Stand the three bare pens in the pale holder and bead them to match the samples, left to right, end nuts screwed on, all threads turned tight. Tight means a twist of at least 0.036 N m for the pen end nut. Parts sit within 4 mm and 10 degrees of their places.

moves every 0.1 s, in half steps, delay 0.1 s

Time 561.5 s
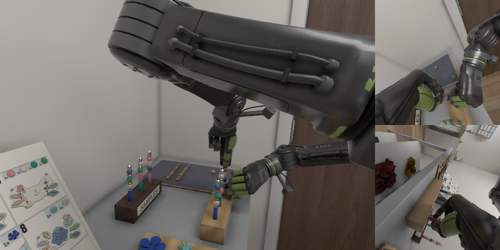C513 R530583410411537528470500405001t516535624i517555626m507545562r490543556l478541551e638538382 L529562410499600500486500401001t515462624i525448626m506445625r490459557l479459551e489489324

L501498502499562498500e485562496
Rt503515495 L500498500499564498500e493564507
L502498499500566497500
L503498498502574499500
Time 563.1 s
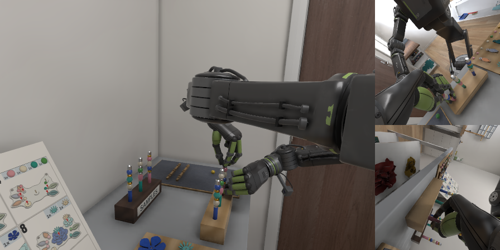C513 R530583410411537528470500405001t516534624i517555626m507545562r490543556l478541551e638538382 L528563411501600501417501556001t515462624i525448626m506444625r490457556l478458550e513510355

Lt500497499i499502499m500502499
L503496498501498502500t500499500i501500500m500501500
L503496498501494502500t500502500i500498500m500498500
L502496496500488500500t500504500i500496500m500496500e495496496
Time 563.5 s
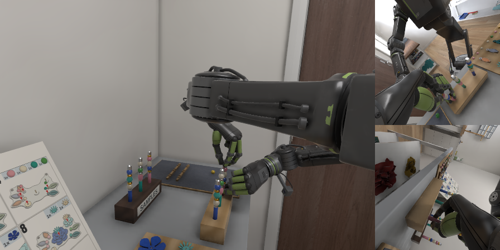C513 R530583410411537528470500405001t516534624i517555626m507545562r490543556l478541551e638538382 L528562411500600501417500556003t515463624i525447626m506443625r490457556l478458550e513510355

L502496496500478500500t500508500i499488501m500492500r500501502l500501501
L503498498500466500500t500506500i500487499m500491499r500503503l501502505
L504500495500446500500i499489498m501493499r500502506l500501504
Re496502498 L503498493501420502500i499498499m501499500r500501504l501502504e428496434
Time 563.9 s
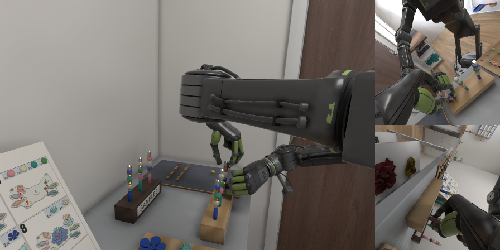C513 R530583410411537527470500404001t516535624i517555626m507545562r490543556l478541551e638537382 L528562411500600500409500541018t515469624i525437626m506436625r490458558l478459552e509509351

L501498494501402502500i499502500l500501504
Re497502500 L504496495502396499500m500503501r500499504l501501504e431486414
L505496496502398499500l500500503
L505498496502406499500r500500502e461474437
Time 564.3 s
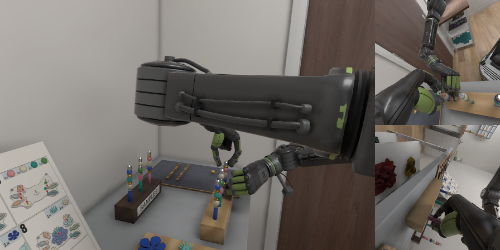C513 R530583410411537527470500404001t516535624i517555626m507545562r490543556l478541551e638538382 L528562411499600500406499465020t515470624i523435625m507435625r490459563l479461558e493507335

L503496498503414500500r500500502l500500501
L503496498503426500500r500501501e488460469
L503498498502434499500
L503498498500436500500
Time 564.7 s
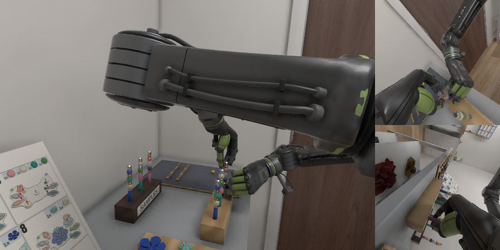C513 R530583410411537527470500404001t516535624i517555626m507545562r490543556l478541551e638538382 L528562411500600501438500421020t515470624i523435625m506436626r490459565l479461559e486500324

L505498496500436500500e503484500
L505498496500436500500e501508504
L502496499500434500500
L503496500501428502500
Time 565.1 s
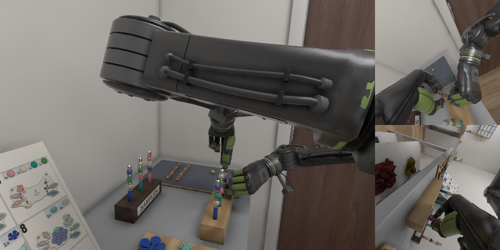C513 R530583410411537527470500404001t516535624i517555626m507545562r490543556l478541551e638538382 L529563410500600500487500401020t515470624i523435625m506436626r490460566l479461559e486496323

L506496501503418500500
L506496501503408500500
L504496502501402502500
L503498500498398501500e559492578
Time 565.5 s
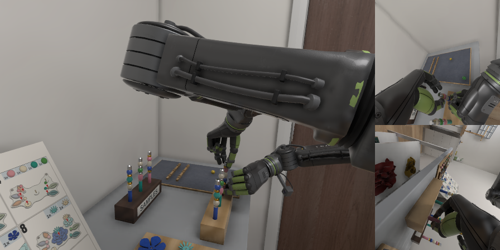C513 R530583410411537527470500404001t516535624i517555626m507545562r490543556l478541551e638538382 L529562410501600501549501413020t515470624i523435625m506436626r490460566l479461559e490496330

L504498499500396500500
L504496499500396500500
L504498499498396501500e568512567
L503498498498396501500e572508562
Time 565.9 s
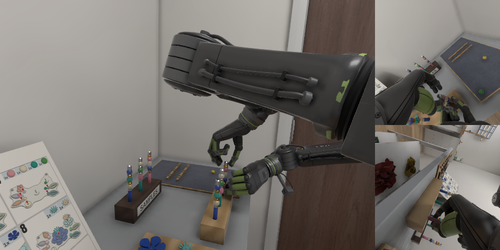C513 R531583410411537527470500404001t516535624i517555626m507545562r490543556l478541551e638538382 L529562411501600502596500472020t515470624i523435625m506436626r490460566l479461559e503496345

L503500498497396500500e576492554
L503500498497406500500e572488544
L504494499500428500500e551496530
L503496498500454500500e534502520
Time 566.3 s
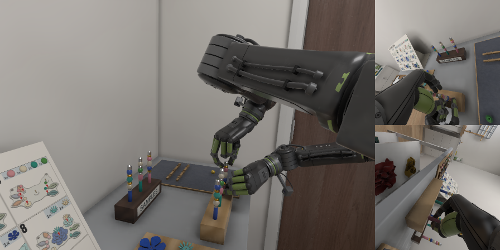C513 R531583410411537527470500404001t516535624i517555626m507545562r490543556l478541551e638538382 L529563411500600501590499543020t515470624i523435625m506436626r490460566l479461559e518495356

L502496499500480500500
L502496499
hold
hold
L506498495t500496501i500503501m500506500
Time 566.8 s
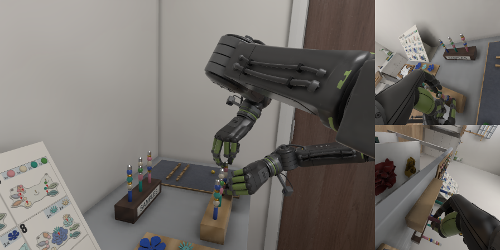C513 R530583410411537527470500404001t516535624i517555626m507545562r490543556l478541551e638538382 L529562411501600501583499556020t515470624i523435625m506436626r490460566l479461559e522495358

L509498491
Lt500496500i500504500m500506499
Lt500494500i500506500m500506500
Lt500494500i500506500m500505500
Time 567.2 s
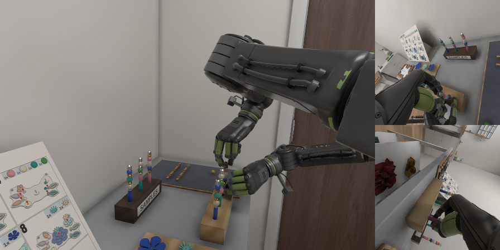C513 R531583410411537527470500404001t516535624i517555626m507545562r490543556l478541551e638538382 L530562410501600501583499556012t515467625i523438626m506441625r490460566l479461559e521495358

Lt500495500i500506500m500505500
Lt500500499i500507499m500500499
L503498498500502500500t500495498i500502499m500503498
L502498499500522500500t501490497i499503499m499504498r500500499l500500499
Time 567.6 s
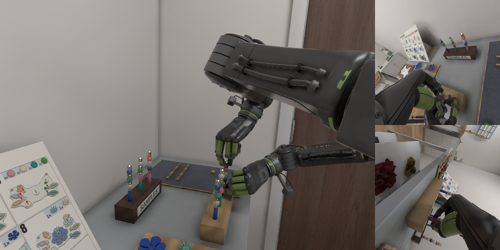C513 R531583410411537527470500404001t516535624i517555626m507545562r490543556l478541551e638538382 L530562410501600501583499556005t515465625i524444626m507445626r490460566l479461559e521495358

L502496499501548502500t501487497m499506498r500500497l501500497
L500496500501574502500i499504498e471474477
L499498498498592501500i499505498r500500497l501499497
L500498497498602501500t500489496i499506497r500500497l501500497
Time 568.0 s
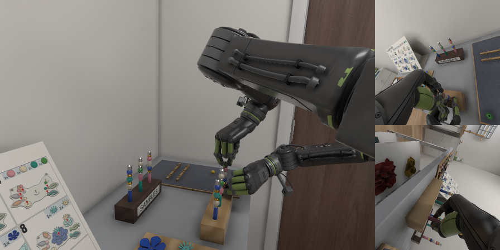C513 R530583410411537528470500404001t516535624i517555626m507545562r490543556l478541551e638538382 L529562411500600501597500525003t516462625i524444626m506445626r491460563l479461557e517491355

L500498497500604500500t500488496m500506497l500500498e440482447
L502498499500604500500t500487495r500500497l500500498
L500498497500602500500r499500497l500500498e436498435
L500498497499602498500i498506498l500499498
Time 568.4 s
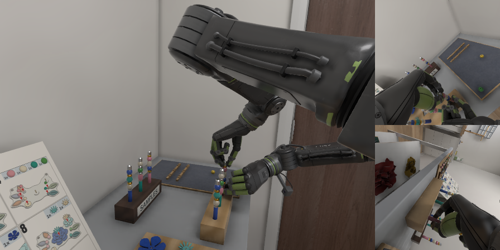C513 R530583410411537528470500405001t516535624i517555626m507545562r490543556l478541551e638538382 L529562411500600501586500449002t516462625i524445625m506446625r491460560l479461554e504487343

L500498497499602498500r500499498l500499498e441512429
L500498497500594500500
L502498499500584500500e469510453
L502500499499576498500t499488496r499499499l500499499
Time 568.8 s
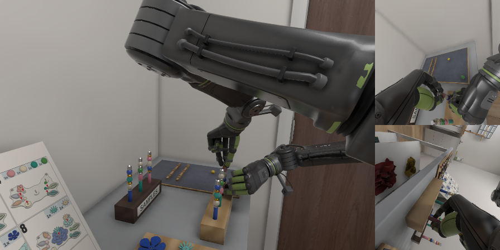C513 R530583410411537528470500405001t516535624i517555626m507545562r490543556l478541551e638538382 L529562410499600500527500404002t516462624i524444625m506446625r490459557l479460552e492489329

L500500500499568498500
L500500500499562498500
Rt503516495i501485495 L500498500500560497500r500498499l500499500e487538492
L502498499500562497500e486562498
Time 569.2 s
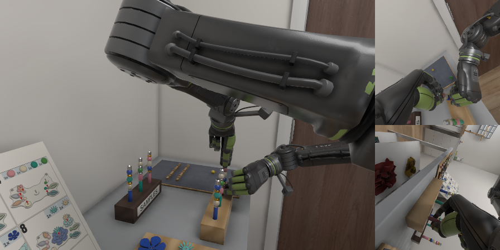C513 R530583410411537528470500405001t516535624i517555626m507545562r490543556l478541551e638538382 L529562410499600500474500403002t516462624i524444625m506446625r490458556l478459551e488491324

L502500499500564500500
L502500499500566500500
L502498499499576498500
L502498499499586498500
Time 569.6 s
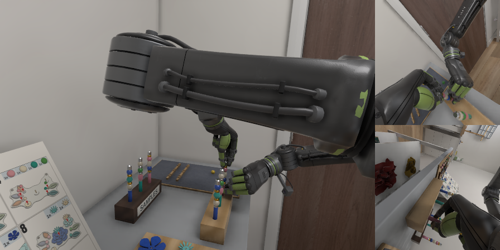C513 R531584410411537528470500405001t516535624i516555626m507545562r490543556l478541551e638538382 L528562411500600501433500426002t516462624i524444625m506446625r490457556l478458551e486501324

L503498500500594500500
L503498500500600500500
L503498500500602500500
L504498499501604502500e591504595
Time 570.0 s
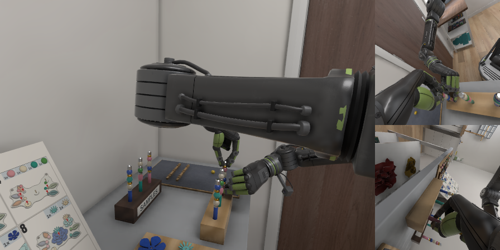C513 R531584410411537528470500405000t516535624i516555626m507545562r490543556l478541551e638538382 L528562411500600501403500476002t516462624i524444625m506446625r490457556l478458551e494509337

Re493502497 L504498499500592503500
L503496498500570503500t498488496i499507498
L502498496500542503500
L500496497500518503500
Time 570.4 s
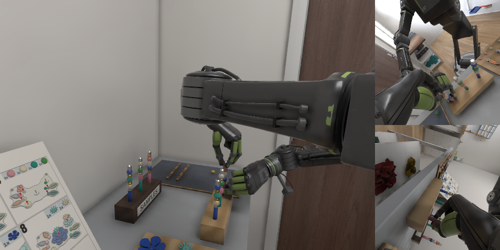C513 R531584410411537527470500405000t516535624i516555626m507545562r490543556l478541551e638538382 L529563411501600501413501550002t515462624i524444625m506446625r490457556l478458551e511510353

Lt499490497i499506498m500505498
Lt499491497i499504498
hold
Lt500495499i499502499m500503499
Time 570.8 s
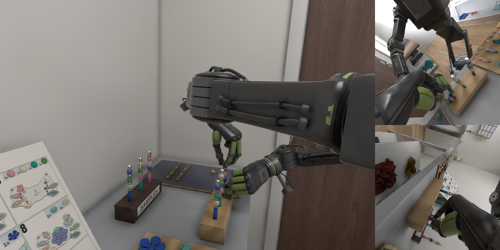C513 R530584410411537528470500405000t516535624i516555626m507545562r490543556l478541551e638538382 L528562411501600501417500556002t514462625i524445625m506445626r490457556l478458551e513510355

L503496498501496502500t500499500i500500501m500501500
L503496498500492500500t500502500i500498501m500498500
L502498496500490500500t500504500i500496500m500496500
L502498496500480500500t500509499i500491499m500491499r500501502l500501501e486496491
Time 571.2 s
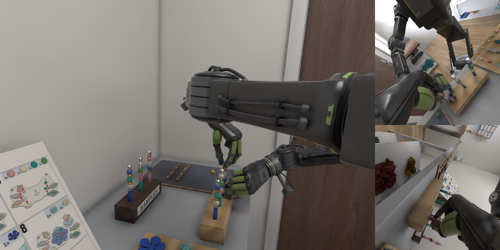C513 R531584410411537528470500405000t516535625i516555626m507545562r490543556l478541551e638538382 L528562411501600501416500554005t515464625i524443626m506444626r490457556l478458551e513510354

Rt502515495i503484494 L502498496500466500500t500507499i500490499m500491499r500503503l501502505
L502498496501444502500i500494500m500494500r500501505l500501503
L503500493501418502500t500501500i499499500m500499500r500501503l501502506
L503496493500402500500r500499504e421494419
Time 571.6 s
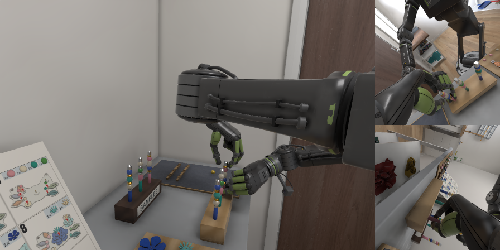C513 R531584410411537527470500404000t516535624i516555626m507545562r490543556l478541551e638538382 L528562411500600501407500536021t514471624i524435625m506435625r490459558l478460554e505509348

L504496495502398499500r500499504
L505496496502400499500i500501500l500500502e448480424
L505498496502406499500r500500502
L503498498502414499500e476462453
